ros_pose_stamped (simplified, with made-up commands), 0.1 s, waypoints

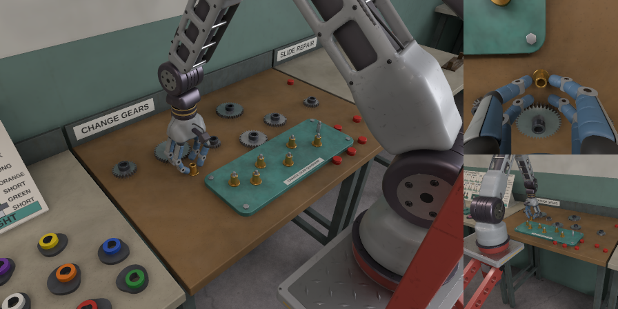R 779 113 25, 1 1 -100, -2 100 1, 26, tips 18 -21 147, 18 21 147, -18 20 146, -18 -20 147. Base. Camera 169 477 608, 60 -50 -62, -64 -76 0
pose: {position: {x: 0.7794, y: 0.1132, z: 0.0249}, orientation: {x: -0.009, y: 1.000, z: 0.003, w: 0.003}}
gripper: {position: 0.0258}
thumb: {thumb_x: 0.0184, thumb_y: -0.0208, thumb_z: 0.1470}
index: {index_x: 0.0184, index_y: 0.0210, index_z: 0.1468}
middle: {middle_x: -0.0184, middle_y: 0.0199, middle_z: 0.1462}
ring: {ring_x: -0.0184, ring_y: -0.0202, ring_z: 0.1467}
base: {forward: 0.0000, left: 0.0000, turn_left: 0.000}

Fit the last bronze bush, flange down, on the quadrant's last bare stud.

pose: {position: {x: 0.7794, y: 0.1142, z: 0.0239}, orientation: {x: -0.009, y: 1.000, z: 0.002, w: 0.001}}
gripper: {position: 0.0149}
thumb: {thumb_x: 0.0184, thumb_y: -0.0144, thumb_z: 0.1470}
index: {index_x: 0.0184, index_y: 0.0158, index_z: 0.1468}
middle: {middle_x: -0.0184, middle_y: 0.0154, middle_z: 0.1468}
ring: {ring_x: -0.0184, ring_y: -0.0151, ring_z: 0.1467}
base: {forward: 0.0000, left: 0.0001, turn_left: 0.000}
